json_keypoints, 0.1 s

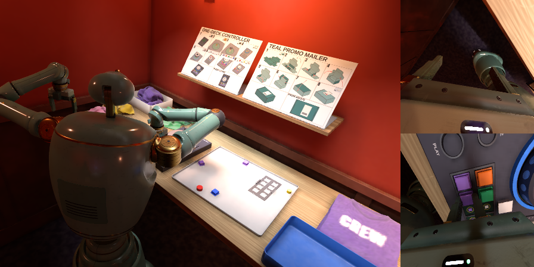R 378 -102 58, 0 0 -100, 84 -54 0, 25. L 366 399 199, 0 1 -100, 0 -100 -1, 110. Base. Camera -717 -453 826, 87 10 -49, 18 -98 11
{"right": {"points": [377.2, -101.9, 178.4, 358.8, -89.5, 58.4, 396.5, -113.6, 58.5]}, "left": {"points": [366.7, 398.3, 319.0, 366.5, 334.0, 198.6, 366.4, 464.0, 199.4]}, "base": [0.0, 0.0, 0.000]}

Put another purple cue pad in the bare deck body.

{"right": {"points": [376.9, -102.3, 178.0, 352.1, -85.9, 58.0, 402.4, -118.0, 58.0]}}
